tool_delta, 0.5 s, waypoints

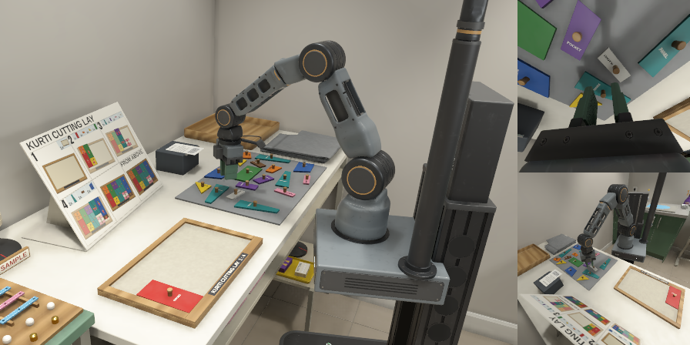R -65 576 1339, 0 100 -1, 43 -1 -90, 25. Base. Camera 651, 2 39 92, 100 -5 0

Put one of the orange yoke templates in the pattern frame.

R600356504500501568500
